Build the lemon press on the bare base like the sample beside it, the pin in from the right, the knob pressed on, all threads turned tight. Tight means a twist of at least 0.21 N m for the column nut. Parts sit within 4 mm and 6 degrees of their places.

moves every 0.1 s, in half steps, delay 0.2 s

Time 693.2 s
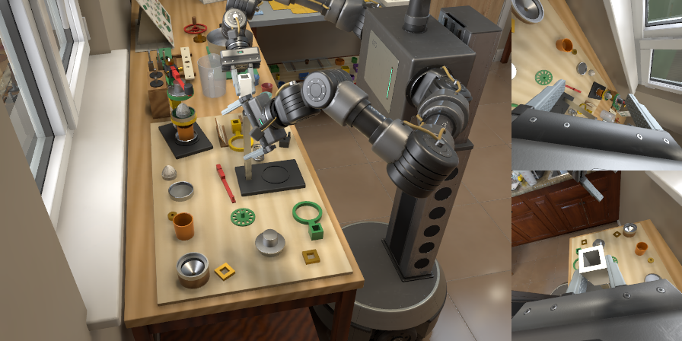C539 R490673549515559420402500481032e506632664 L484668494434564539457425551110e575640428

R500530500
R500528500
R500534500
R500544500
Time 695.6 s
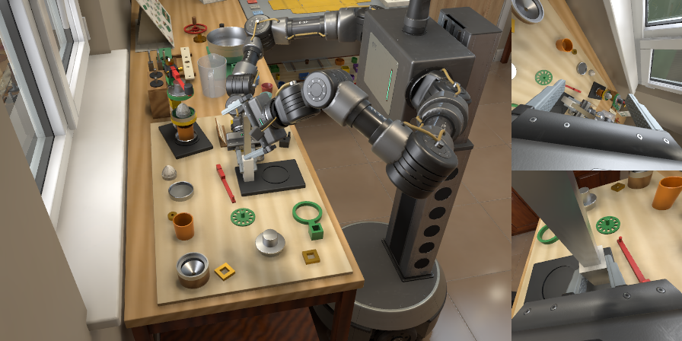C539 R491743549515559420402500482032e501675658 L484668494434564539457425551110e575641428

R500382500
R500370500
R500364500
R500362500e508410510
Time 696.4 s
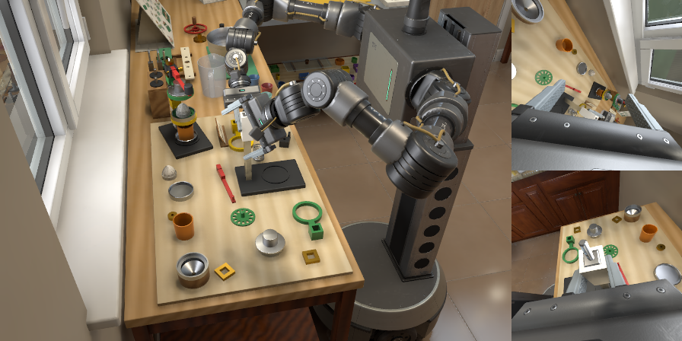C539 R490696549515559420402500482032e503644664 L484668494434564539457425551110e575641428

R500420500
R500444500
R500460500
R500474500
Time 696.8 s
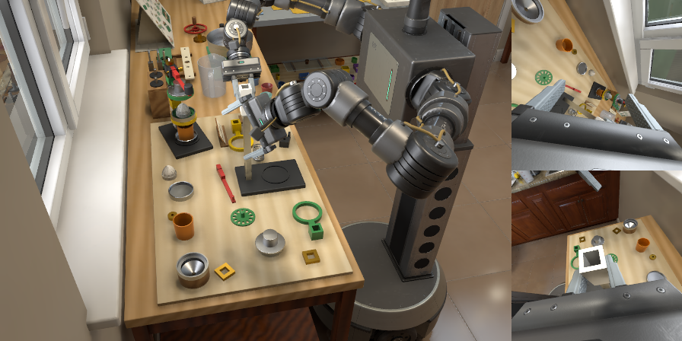C539 R491678549515559420402500482032e505636664 L485668494434564539457425551110e575641428

R500482500
hold
R500496500
hold
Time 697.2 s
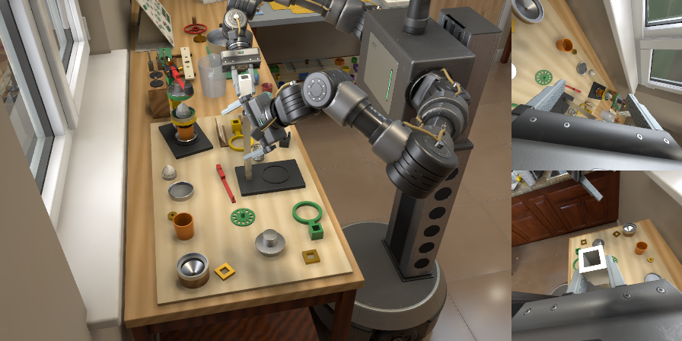C539 R490672549515559420402500482032e506633664 L484668494434564539457425551110e575641428

hold
R502520500
R502540500
R502548502
R500540502
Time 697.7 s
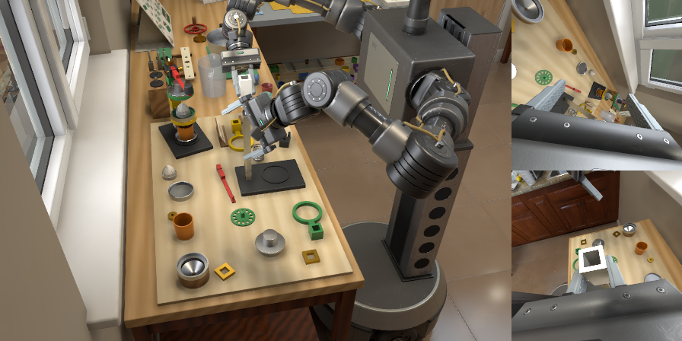C539 R491674549515559420402500482032e506633664 L485668494434564539457425551110e575641428

R500530502e498510502
R500528500
R500532500
R500544500
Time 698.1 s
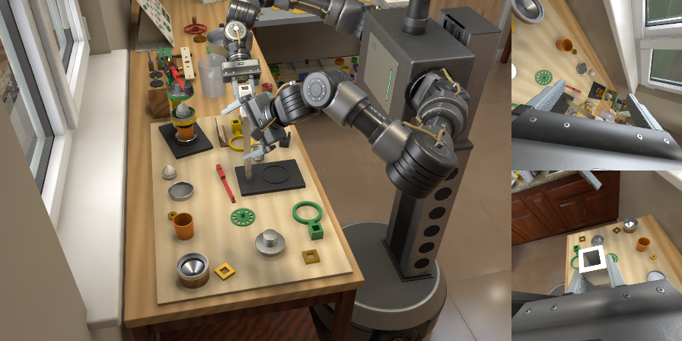C539 R490682549515558420402500482032e505638664 L484668494434564539457425551110e575641428

R500564500
R500584500
R500596500
R500602500
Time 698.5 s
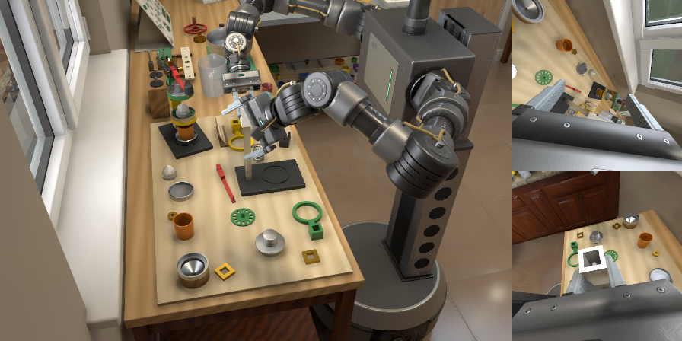C539 R490692549515559420402500482032e504643664 L485668494434564539457425551110e575641428

R500604500
R500602500
R500604500e494560488
R500602500e499556487
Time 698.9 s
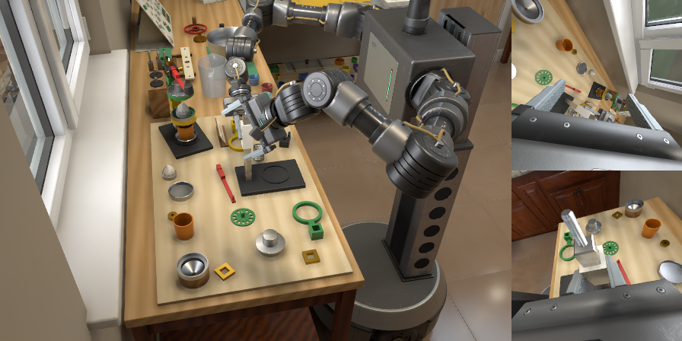C539 R490713549515558420402500482032e502655663 L484668494434564539457425551110e575641428

R500594500
R500580500
R500566500
R500548500
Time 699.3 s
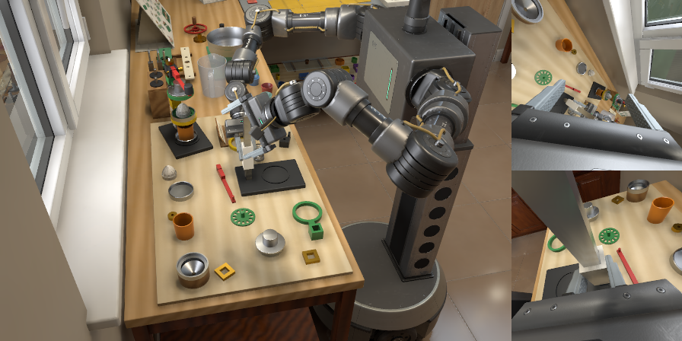C539 R490733549515558420402500482032e501667660 L484668494434564539457425551110e575641428

R500534500
R502524500
R502512500
R500504500
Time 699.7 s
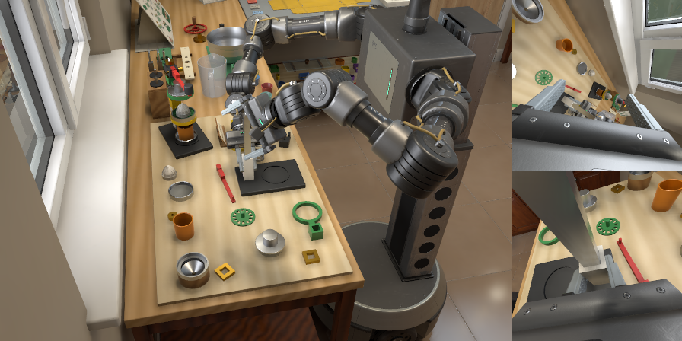C539 R490742549515559420402500482032e501674659 L484668494434564539457425551110e575641428

hold
hold
R500502502500500500516 L481512518494502501494
L461530538487506501500
L444558559479512501500
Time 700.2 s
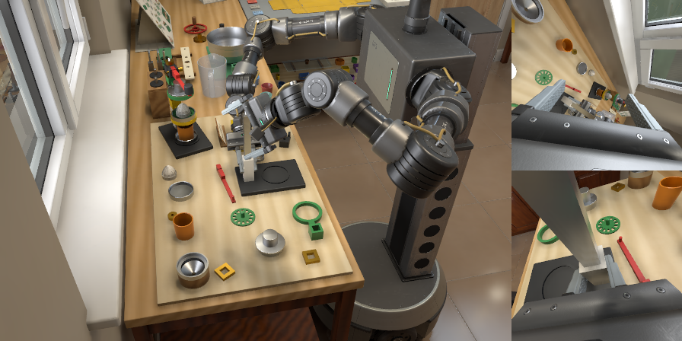C539 R491743549515559420402500482032e502675658 L484669494434564538458426552110e574641429

R499500506 L435582567473516502500
R495492523 L435598567466520505500
R491486549 L436604565462522504500
R484482580502504500500 L438608566458524503500
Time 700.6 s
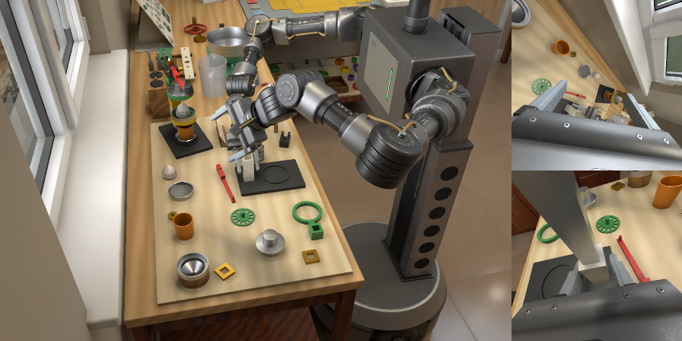C539 R490743550515559420402500482048e502676659 L473681505436569534464434566104e561641436

R478478606507510497500 L438608566459526501500e414522589
R470472622516528493500 L440612564459528501500e419522596
R466466623525546491500e533438591 L440608558459528501500
R462458621531560491500 L442610557459528499500
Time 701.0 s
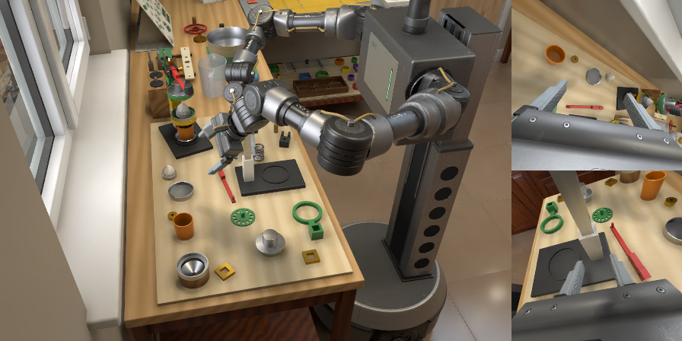C539 R487739567511561422401501487048e504671671 L460703518441577525478455587104e543646452

R461454618531568491500 L442612555462528497500
R459452616526572494500 L441612554464528496500
R457450617524572495500 L441612552468526497500
R461452610519564498500e532444538 L446600547474522496500
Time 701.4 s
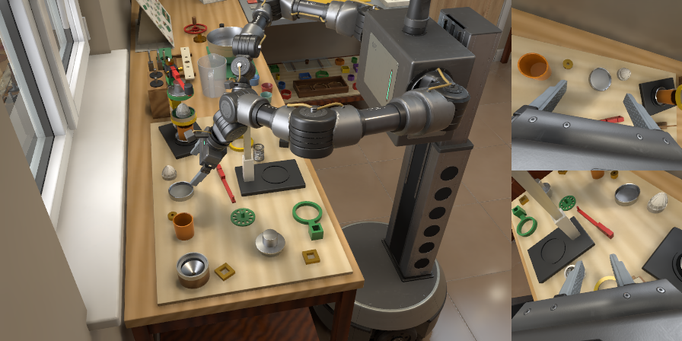C539 R478730594481576438407506536048e514656692 L447728531447584513499484599104e526655480

R465454599514554501500e530450531 L455586537480518498500
R475468572510538502500 L468558522488512499500
R483480549506522501500 L481536512492506500500
R490494524502510500500 L489514502
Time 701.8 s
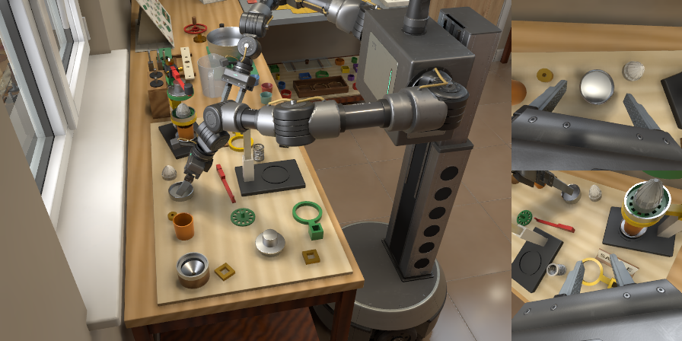C539 R472722612462581456425502566048e519649698 L438745539450587507511498599104e521663498

hold
L498500498
hold
hold
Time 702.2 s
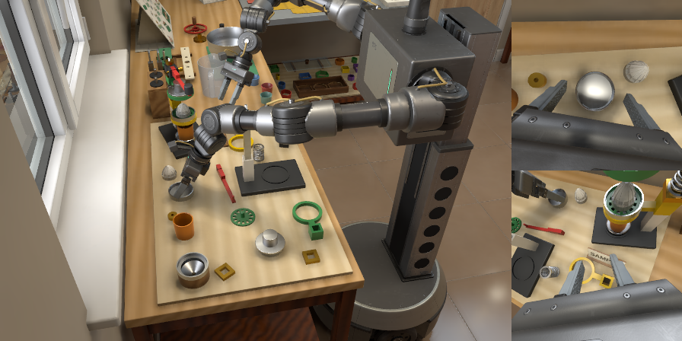C539 R470720617459582459430501571048e521647700 L436748540450587506512500599104e521667505

L498514500500500500494
L494528501
L492534500
L494526501502500500500
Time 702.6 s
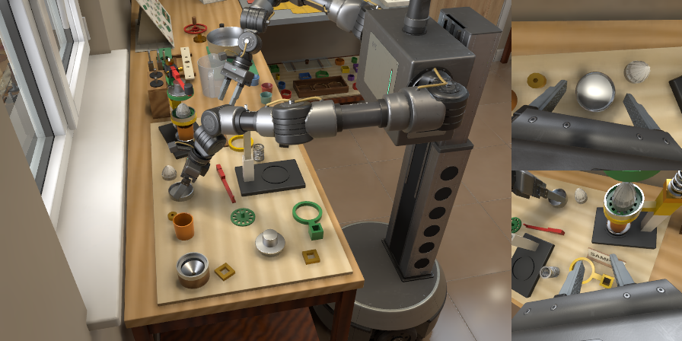C539 R470720617459582459430500571048e521647700 L436749540450587506512500599104e521668505

L496514499
hold
hold
hold
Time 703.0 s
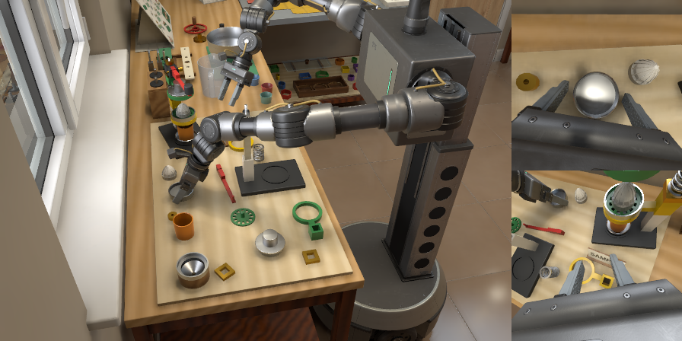C539 R470720617459582459430500571048e521647700 L435754540450587507512499599098e521672508

hold
hold
hold
L500500500500500500477
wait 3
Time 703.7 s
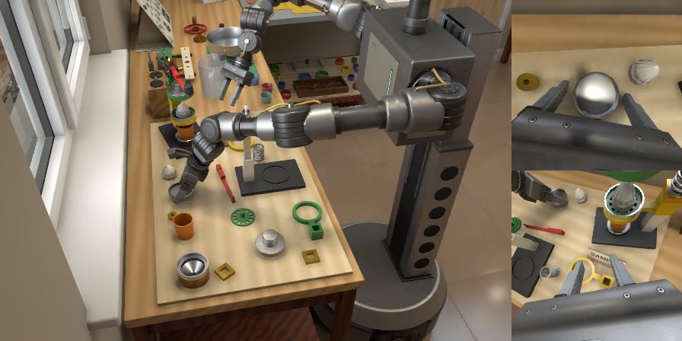C539 R470720617459582459430500571048e521647700 L435754540450587507512499599097e521672508

hold
hold
L505488495500500500495
L509468486500502500500
L526446467498508498500
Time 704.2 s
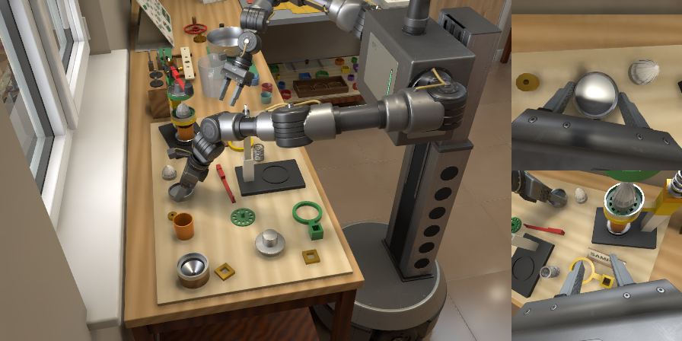C539 R470720617459582459430500571048e521647700 L435754540450587507512500599079e521672508

L551432446498516498500
L575422439499524496500
L591416445499528496500e538418371
L601414463499532494500
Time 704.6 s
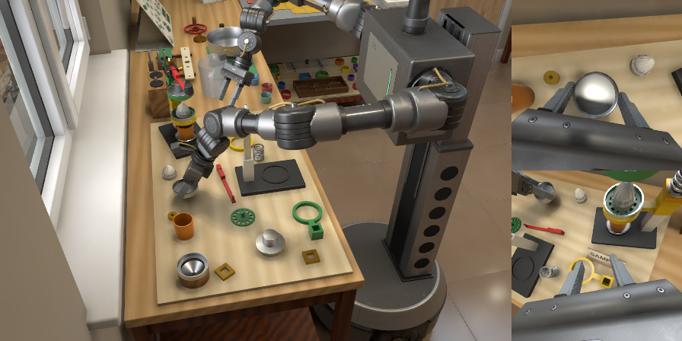C539 R470720617459582459430501571048e521647700 L442743532452587509519501598079e522664495

L607414479499534494500
L612418495499538496500
L618424504499538496500
L623434518501540496500
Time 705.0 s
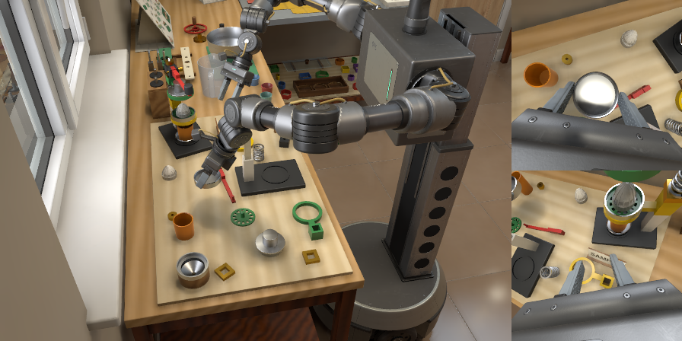C539 R470720617459582459430500571048e521647700 L462726526457588518540501592079e530649472

L626448531500540498500e544456452
L624472549500540498500e529470470
L621500564502538498500e510492490
L604534575502536498500e488518506
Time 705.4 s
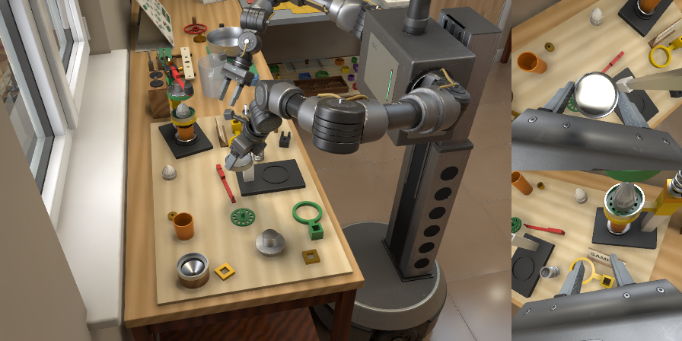C539 R470720617459582459430500571048e521647700 L486714530464589529563500577079e540639459

L587566579504536501500e469548526
L564590578504534501500e459572536
L545602574503530503500e461584536
L529596562503524503500
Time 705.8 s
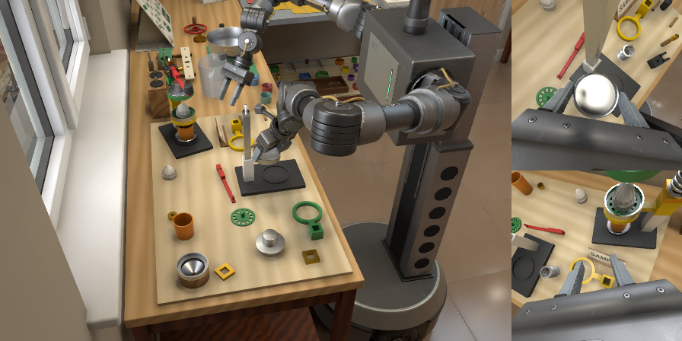C539 R470720617459582459430500571048e521647700 L506722544472588538580500559079e539641460

L516580547503518503500
L507558530504512501500
L506546520502508500500
L502530511
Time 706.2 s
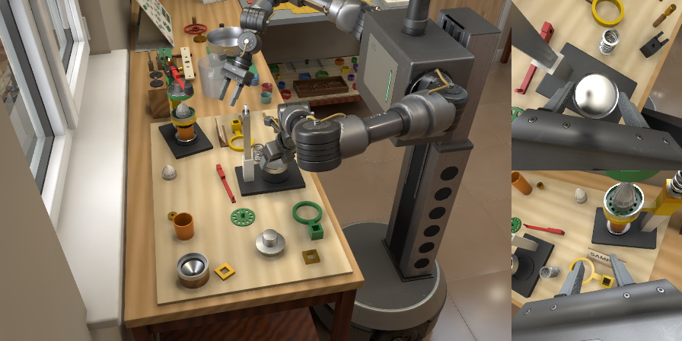C539 R470720617459582459430500571048e521647700 L511740556477587544589500546079e532657467

L501522504
L500512502
hold
hold
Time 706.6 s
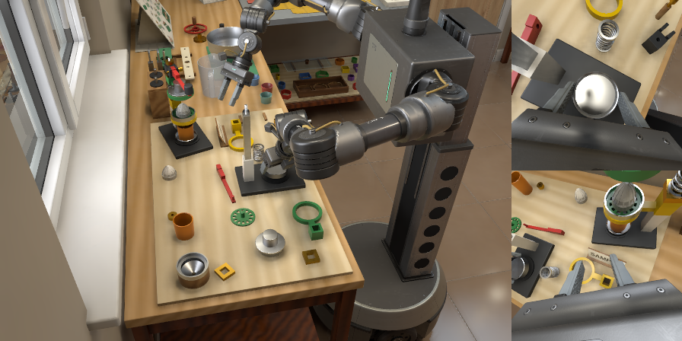C539 R470720617459582459430500571048e521647700 L511747558478587545590500544079e531664469

hold
L500504498
L500508498
L500514498
L500516498
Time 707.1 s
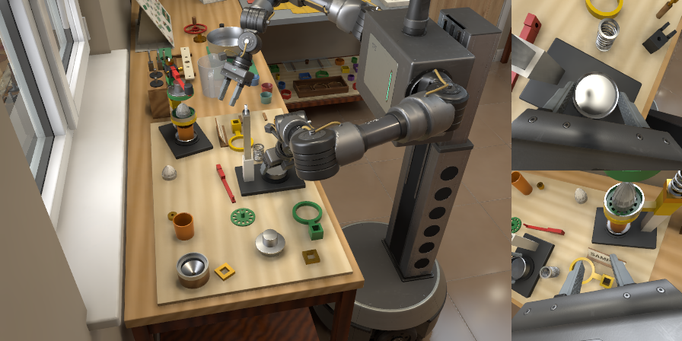C539 R470720617459582459430500571048e521647700 L511747558478587545590500544079e531665469

L500512498
L500506500
hold
hold
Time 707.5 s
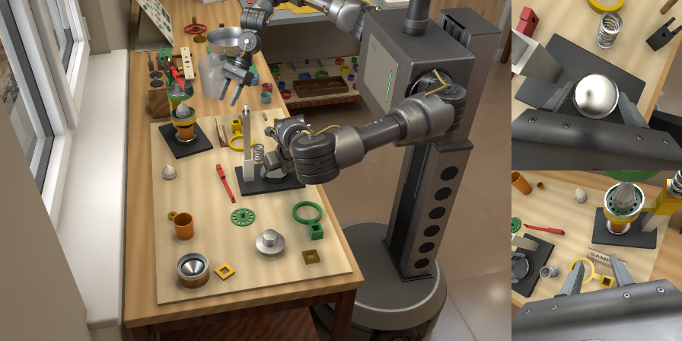C539 R470720617459582459430500571048e521647700 L511750558478587545590500544079e531667468

L502502500500500500516
L500500500
hold
hold
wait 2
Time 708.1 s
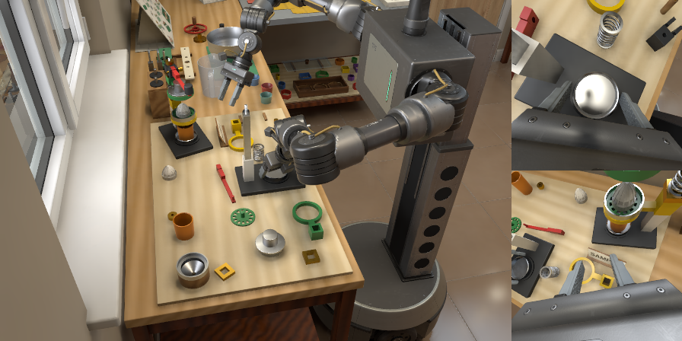C539 R470720617459582459430500571048e521647700 L511750558478587545590500544095e531667468

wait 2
L503484497
L507460489
L512440466498498500500e514440473
L522432429495492495500
L531438398494484490500
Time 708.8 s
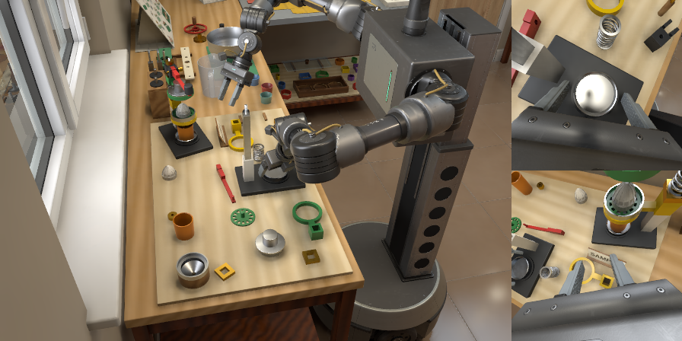C539 R470720617459582459430500571048e521647700 L512747557478587545590500544095e531665467

L536448377492478488500
R500498498 L538458369491474488500e577444413
L539464363489472485500e584450421
L539470363487470485500e590456422
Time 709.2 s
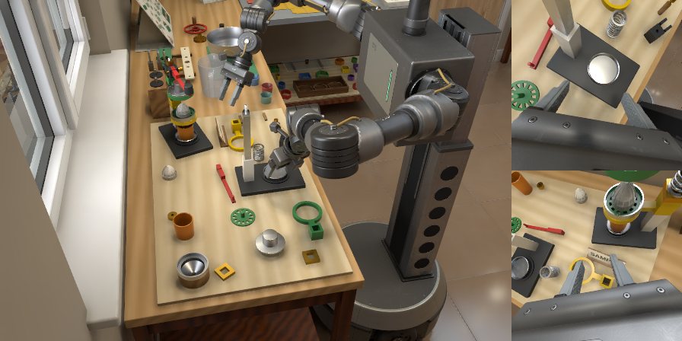C539 R470720617459582459430500571048e521647700 L517735539478589540585497552095e541652454

L539476363487470485500e594468429
L538476361487468487500
L538478361486468489500
L540480359486470489500
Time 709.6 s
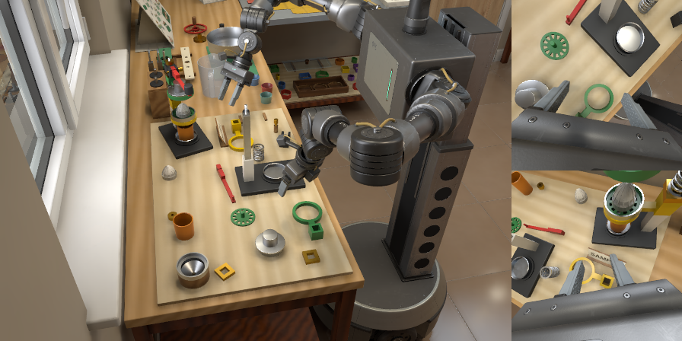C539 R470720617459582459430500571048e521647700 L525728512480594529572494569095e559643438

L540484359486470489500
L539486365488472491500e602506460
L536488371489476493500e598508467
L532490388491482496500e581518475
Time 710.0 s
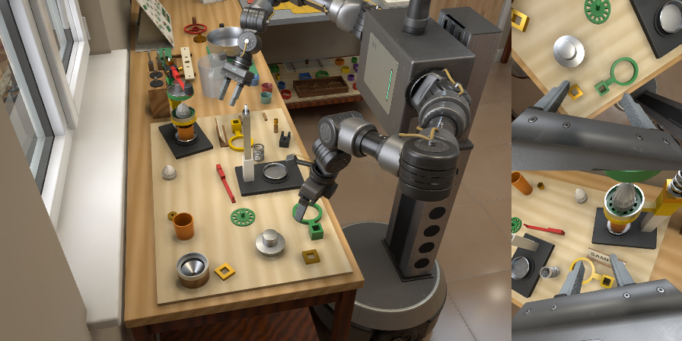C539 R470720617459582459430500571048e521647700 L532724484482597517556496583095e580642426

L523496415493488496500e557516484
L514498448495492497500e533514489
L505500477e513506495
Le502500498
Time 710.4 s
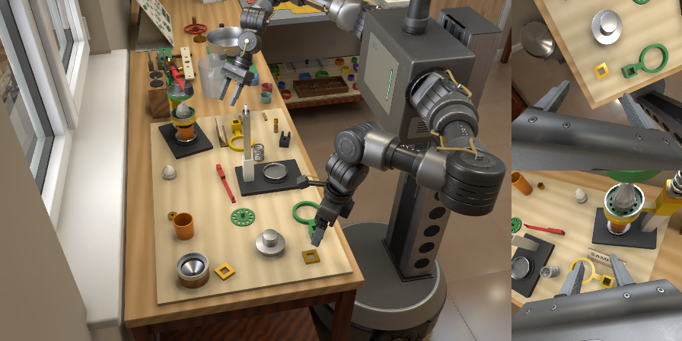C539 R470720617459582459430500571048e521647700 L539722462483598509544499590095e597645420

hold
hold
L500498500
R500490500e500486498 L500490500e500490500
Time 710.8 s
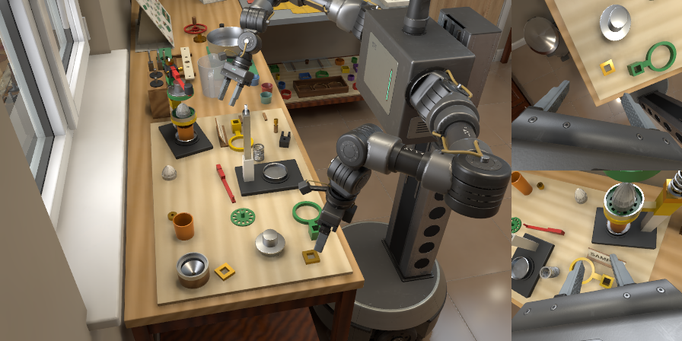C539 R470720617459582459430500571048e521647700 L539722459484598508543500590095e599646420

R500474500e500472498 L500474500e500476500
R500460500e500462500 L500462500e500464500
R502460500e498462500 L502462500e500460500
R502476500e498474500 L502476500e500472500
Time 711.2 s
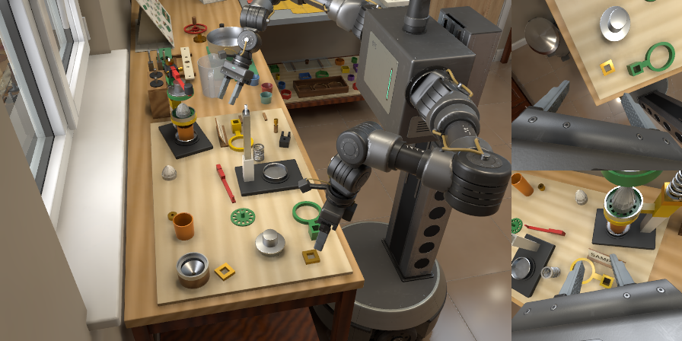C539 R470718617459582459430500571048e521644700 L539719459484598507543500590095e599644420

L500490500
hold
hold
hold
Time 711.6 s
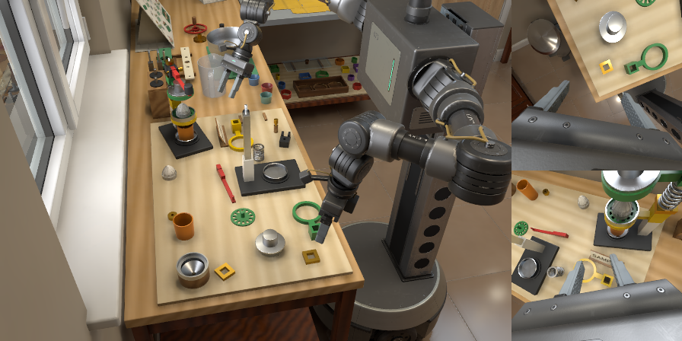C539 R470712617459582459430500571048e521639700 L540714459484598507543500590095e599638420

hold
L473494510502498502486
L441492524501496504500
R498500502 L406496536501494506500
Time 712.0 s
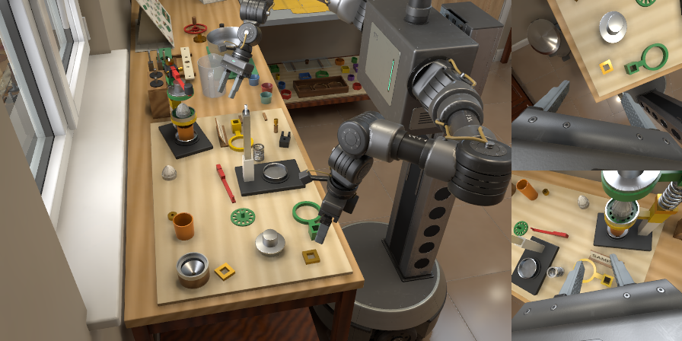C539 R470713617459582459430500571048e521639700 L539714459484598507543500590095e599638420

L385504548502492511500
L371510553503490513500e394482543
L369514552503488515500
L368518550503486515500
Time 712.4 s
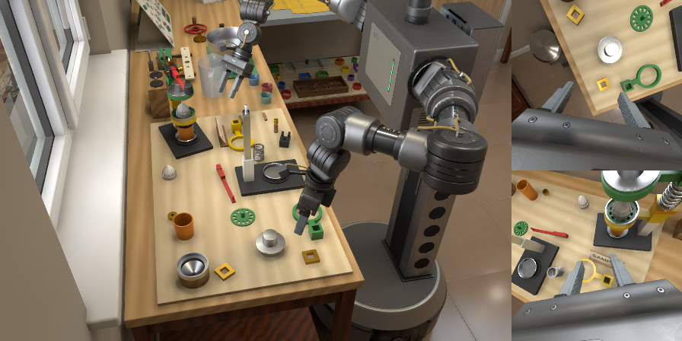C539 R470712617459582459430500571048e521639700 L523714466480598508539501592081e584634424

L370522550504486517500
L367526552504486517500
L370528550504486517500e414524561
L370532550506488518500e417528565
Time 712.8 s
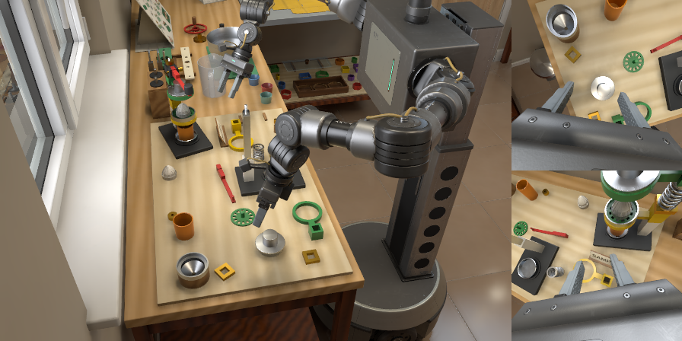C539 R470712617459582460430500571048e521639700 L497717476470595508531502595081e564634435

L372536549506488518500
L375544545505488515500
L377548544505488515500
L395550538503492513500
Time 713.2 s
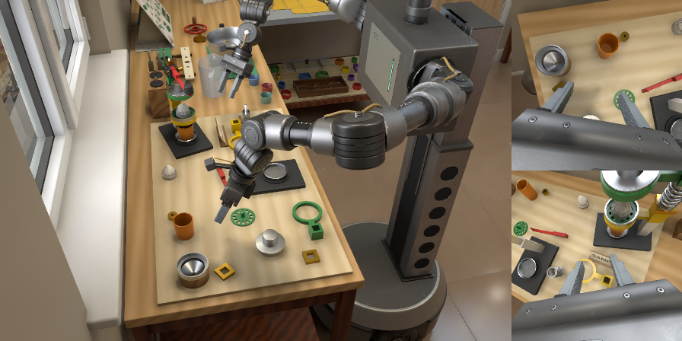C539 R470712617459582459430500571048e521639700 L471724486460591508522501597081e547640448

L416548528504494511500
L445538518
L468524507501496504500
L487510501
